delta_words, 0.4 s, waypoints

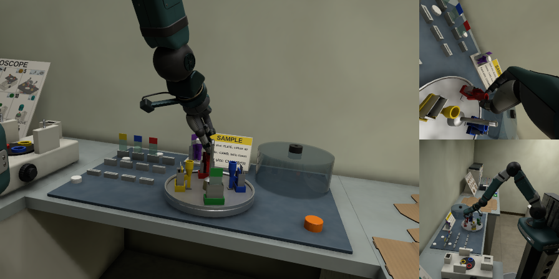R 13 203 683, 38 92 -2, 11 -2 99, 5, tips 15 33 124, 15 61 125, 7 43 69. Base. Camera 313, 2 26 97, 100 -7 0

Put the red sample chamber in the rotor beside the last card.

R down 11 tipaway 0 close 5t500503499i500497499m500500500 B500500500
